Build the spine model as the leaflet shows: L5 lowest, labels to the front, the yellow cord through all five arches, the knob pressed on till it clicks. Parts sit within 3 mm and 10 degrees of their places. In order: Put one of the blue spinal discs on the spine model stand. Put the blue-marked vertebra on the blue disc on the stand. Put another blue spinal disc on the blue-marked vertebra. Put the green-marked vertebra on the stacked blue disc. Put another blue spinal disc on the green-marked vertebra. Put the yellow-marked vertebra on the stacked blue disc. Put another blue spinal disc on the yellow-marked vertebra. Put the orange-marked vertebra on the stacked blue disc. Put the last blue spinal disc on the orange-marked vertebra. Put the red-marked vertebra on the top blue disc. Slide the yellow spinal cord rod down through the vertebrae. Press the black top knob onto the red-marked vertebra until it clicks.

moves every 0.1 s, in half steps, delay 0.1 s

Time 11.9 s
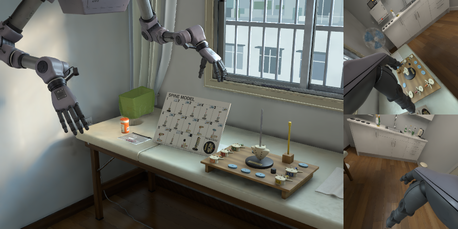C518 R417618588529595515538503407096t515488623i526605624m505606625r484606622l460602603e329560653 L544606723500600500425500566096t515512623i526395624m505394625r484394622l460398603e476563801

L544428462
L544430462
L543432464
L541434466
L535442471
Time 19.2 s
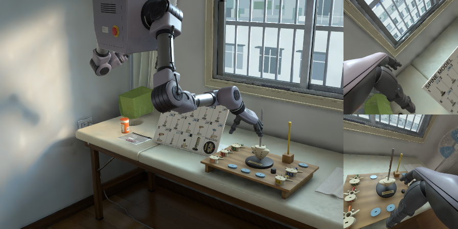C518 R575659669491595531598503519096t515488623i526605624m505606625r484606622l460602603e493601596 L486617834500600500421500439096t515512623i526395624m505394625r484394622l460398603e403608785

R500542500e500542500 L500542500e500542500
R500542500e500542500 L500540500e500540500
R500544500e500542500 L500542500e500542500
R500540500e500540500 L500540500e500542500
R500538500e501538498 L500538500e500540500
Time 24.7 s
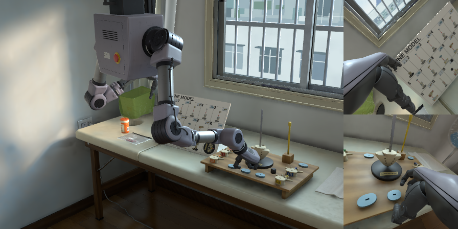C518 R578700668491595531598503520030t515515612i524577612m505543574r489540566l473537560e492632605 L477657806500600500421500439096t515512623i526395624m505394625r484394622l460398603e395641745

Rt500504498i500497500m500500499r500499500l500501500 L444564456
Rt500497495i501505500m500500501r500500501l500500501 L438562455
L432558455
L432554453
L434548455
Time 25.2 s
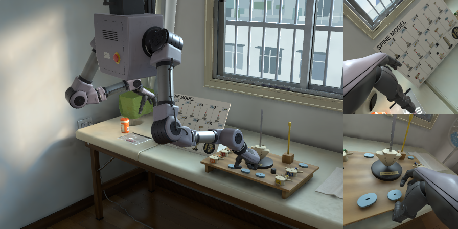C518 R578700668491594531598503520028t515517609i524576610m505544574r489540566l473538560e492632605 L462672795500600500421500439096t515512623i526395624m505394625r484394622l460398603e378632732

L438544455
L447536460
L459528467
L472520478
L483512485
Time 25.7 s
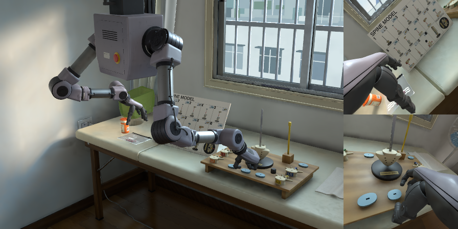C518 R578700668491595531598503520029t515516608i524577609m505544574r489540566l473538560e492632605 L446683783500600500421500439096t515512623i526395624m505394625r484394622l460398603e364617720

hold
hold
hold
R503504510
R503510518500498500500
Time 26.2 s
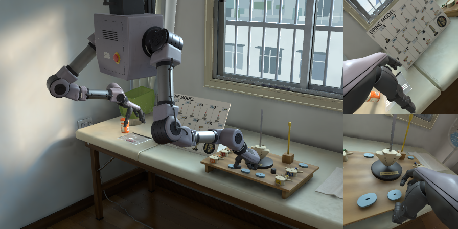C518 R578700668491595531598503520029t515516608i524577609m505544574r489540566l473538560e492633606 L445684782500600500421500439096t515512623i526395624m505394625r484394622l460398603e363616719

R504518520
R503522514500498500500
R500524506
R500522502
R500516500
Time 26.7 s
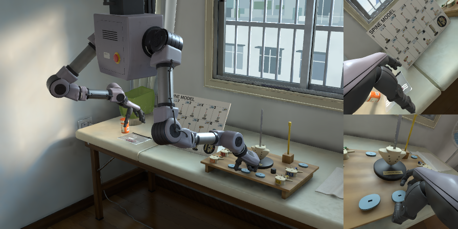C518 R579706671490595531598503521029t515516608i524577609m505544574r489540566l473538560e492636612 L445684782500600500421500439096t515512623i526395624m505394625r484394622l460398603e363616719

R500512500
hold
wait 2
Rt500503500i500497500
Rt500504500i500495500
hold
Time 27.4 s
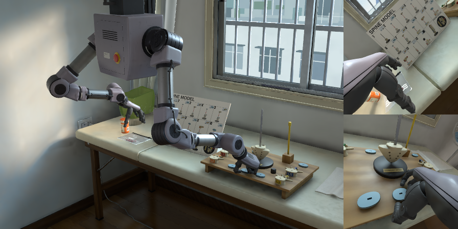C518 R579707671490594531598503521028t516517608i523575609m505544574r489540566l473538560e492637613 L445684782500600500421500439096t515512623i526395624m505394625r484394622l460398603e363616719

Rt499505501i499496501
Ri499496501
Rt499504500i499495500
Rt500503500i500495500
Rt500503500i500495500
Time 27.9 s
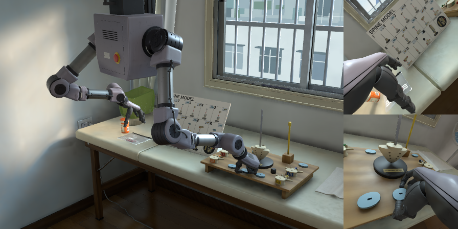C518 R579707671490594531598503521019t516522608i523568610m505544574r489540566l473538560e492637613 L445684782500600500421500439096t515512623i526395624m505394625r484394622l460398603e363616719

Rt499500500i500499499
Rt500503499i500497498m500500497r500500498l500500498
Rt500504499i500496498r500500497
Rt500505500i500495499m500500497r500500497l500500497
Rm500500497r500500497
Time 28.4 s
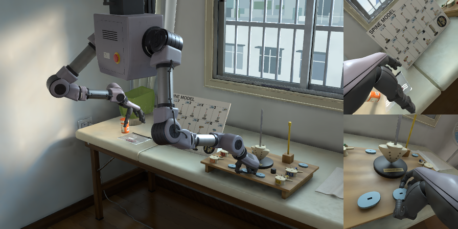C518 R579707671490594531598503521017t516523608i523567609m505544571r489540563l473538557e492637613 L445684782500600500421500439096t515512623i526395624m505394625r484394622l460398603e363616719

Rm500500497r500500497l500500498
Rt500504499m500500497r500500497l500500498
R500498500i500495498m500500497r500500497l500500498
R500486500
R502468502t500503499m500500497r500501498l500501498
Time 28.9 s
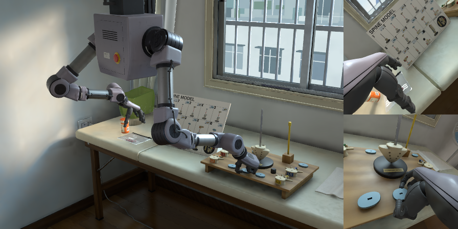C518 R579707671490595531598503521017t516524608i523567610m505544567r489540559l473538554e492636613 L445684782500600500421500439096t515512623i526395624m505394625r484394622l460398603e363616719

R506452502t500501499i500497499m500501498
R510434505m500501500r500502500l500501499
R515420511500502500500m500500502r500501502l500501501
R519408515r500500502l500500501
R521400516502502500500
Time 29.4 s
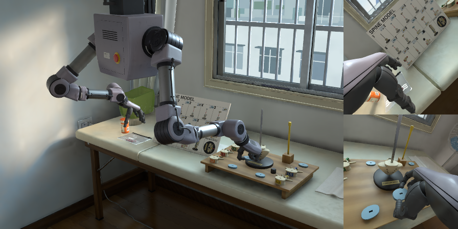C518 R582687674491595531598503520017t515524608i523567610m505544566r488542559l473539554e497632605 L445684782500600500421500439096t515512623i526395624m505394625r484394622l460398603e363616719

R525394518500502500500t501502499i500496498
R528394520500502500500i500495498r500500499
R530398522500502500500t500503499m500500499l500501499
R530400522500502500500t500504499i500495498m500500498r500501498l500501498
R528404520500502500500m500500497r500501498
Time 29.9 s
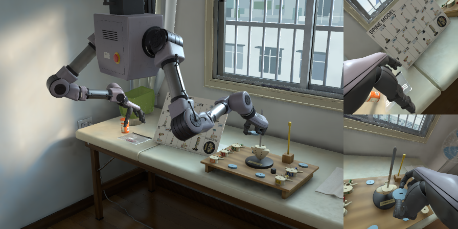C518 R590659679492595532598502518017t515524608i523567609m505544566r488542558l472540553e514623598 L445684782500600500421500439096t515512623i526395624m505394625r484394622l460398603e363616719

R526412520500502500500m500501498r500501498l500501498
R523426516m500501498
R519440515t501503499i500495499
R515456511t501501499i500497499m500500501r500500501l500499501
R511472509m500499503r500499502l500499502
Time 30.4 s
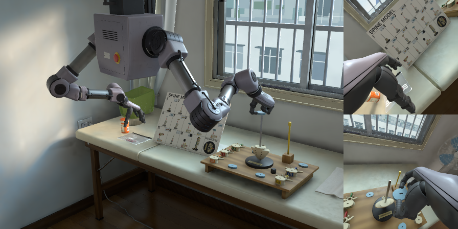C518 R595640683493595532599502517017t516524608i523567610m505545563r488543557l472540551e529615597 L445684782500600500421500439096t515512623i526395624m505394625r484394622l460398603e363616719

R506486506t500501499m500499504r500499503l500499503
R502494502500502500500
hold
hold
hold
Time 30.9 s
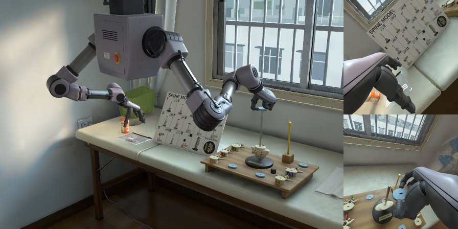C518 R596638684493595532599502516017t516524608i523567610m505544567r488542559l473539554e530616598 L445684782500600500421500439096t515512623i526395624m505394625r484394622l460398603e363616719

hold
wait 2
R505500516
R510500531500498502500
R510502545
R509502541500498500500
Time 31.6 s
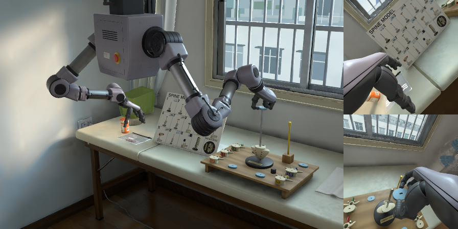C518 R598638689491594532598503517017t516524608i523567610m505544567r488542559l473539554e528628613 L445684782500600500421500439096t515512623i526395624m505394625r484394622l460398603e363616719

R506502532
R503504518
R503504508
R500504502
R500506500
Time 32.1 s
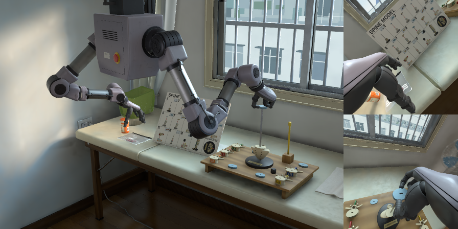C518 R599639694492594532598503518017t516524608i523567610m505544567r488542559l473539554e526634625 L445684782500600500421500439096t515512623i526395624m505394625r484394622l460398603e363616719

R500506500
R500506500
R500506500
R500506500
R500504500
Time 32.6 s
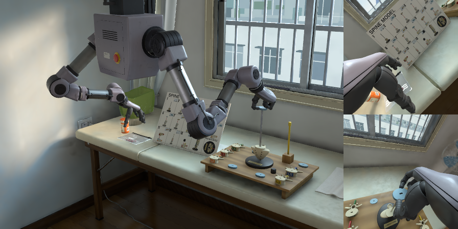C518 R599641694492594532598503518017t516524608i523567610m505544567r488542559l473539554e525635625 L445684782500600500421500439096t515512623i526395624m505394625r484394622l460398603e363616719

R500502500
hold
hold
R500514500
R500528500
R500542500
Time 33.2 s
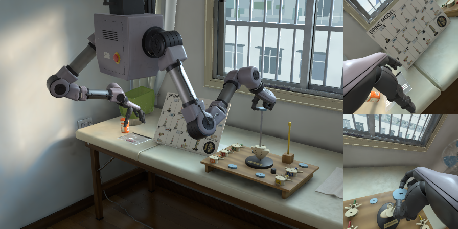C518 R599643694492594532598503518017t516523608i523567610m505544567r488542559l473539554e523636625 L445684782500600500421500439096t515512623i526395624m505394625r484394622l460398603e363616719

R500550500
R500562500
R500570500
R500576500
R500572500
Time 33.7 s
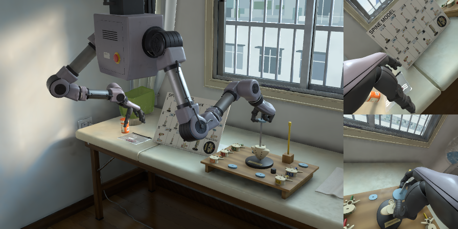C518 R599657694491594532598503518017t516523608i523567610m505544567r488542559l473539554e517639627 L445684782500600500421500439096t515512623i526395624m505394625r484394622l460398603e363616719

R500574500500500500500t500502499
R500574500t500503499i500496499
R500566500m500500499r500500499l500500499
R500560500t501504499i500495499m500500498r500500498l500500498
R500550500t501503499m500500497r500501498
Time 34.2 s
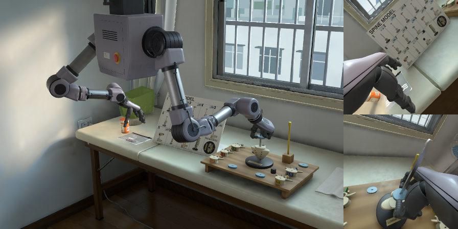C518 R599678694491594532598503518017t515524608i523567610m505544566r488542559l473539553e509642632 L445684782500600500421500439096t515512623i526395624m505394625r484394622l460398603e363616719

R500536500t501501499i500497499m500500499
R500524500t500501499m500500501r500500501l500500501
R500514500m500500502r500499502l500500502
R500506500m500500502r500499502
hold
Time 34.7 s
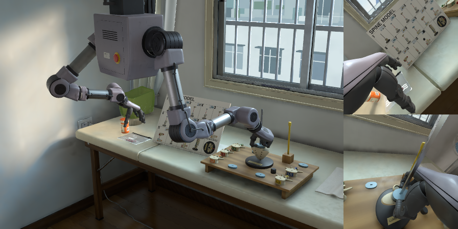C518 R599686694491594532598503518017t515523608i523567610m505544566r488542559l473539553e508643633 L445684782500600500421500439096t515512623i526395624m505394625r484394622l460398603e363616719

hold
Ri500498500
Rt500500501i500499500
Rt500499500i500501500
R500502500
Rt500498500i500501500
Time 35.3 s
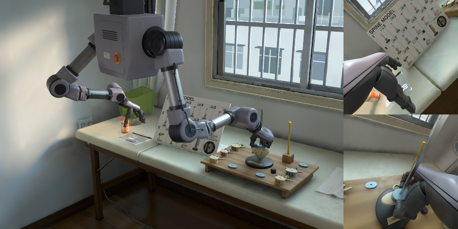C518 R599686694491594532598503518018t515523608i523568610m505544567r488541560l473539554e508643633 L445684782500600500421500439096t515512623i526395624m505394625r484394622l460398603e363616719

Rt500498500i500502500
Rt500494500i501506499
Rt500493501i501509499m500499503r500499503l500499502
Rt500496500i501506500m500499505r500499505l500499504
Rm500500505l500499504
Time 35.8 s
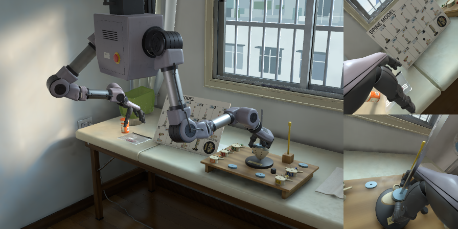C518 R599686694491594532598503518029t515516609i524576609m505543569r489541561l473539555e508643633 L445684782500600500421500439096t515512623i526395624m505394625r484394622l460398603e363616719

Rm500500504r500500503
Rl500500502
R502498496
R503494490r500500501
R507488481
